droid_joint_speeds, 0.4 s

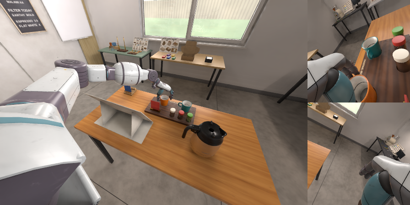R joints 22 76 48 116 84 -103 16, 482 -578 1299, 0 0 -100, 100 0 0, 119, tips 21 -14 152, 30 130 154, 6 130 155. L joints 101 65 -95 86 100 -39 -24, 777 422 885, 1 1 -100, -80 61 0, 90, tips 21 -4 153, 30 -114 155, 5 -112 155. Torso joints 478. Base. Head 39 41. Camera 182 53 1448, 58 48 -66, 64 -77 0

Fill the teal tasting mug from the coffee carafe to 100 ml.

[0.00, 0.00, 0.00, 0.00, 0.00, 0.00, 0.00, 0.00, 0.000, 0.000, 0.000, 0.000, 0.000, 0.000, 0.000, 0.000, 0.000, 0.05, 0.03, 0.03, 0.04, -0.02, -0.08, 0.04, 0.22, 0.000, 0.000, 0.000, 0.000, 0.000, 0.000, 0.000, 0.000, 0.000, 0.000, 0.000, 0.000, 0.000, 0.00, 0.00]
